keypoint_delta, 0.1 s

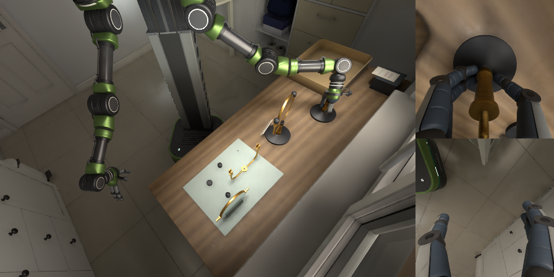R -579 955 370, 0 100 0, -11 0 -99, 126, tips 0 -75 146, 12 74 147, -12 74 147. L 524 904 727, -1 100 1, -17 1 -98, 26, tips 0 23 145, 12 -20 146, -12 -21 146. Base. Camera 946, -11 83 54, 99 13 0

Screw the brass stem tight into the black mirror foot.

R500500500500500500500500500 L500500500510501495492501505t500501500i500498501m500499500 B500500500
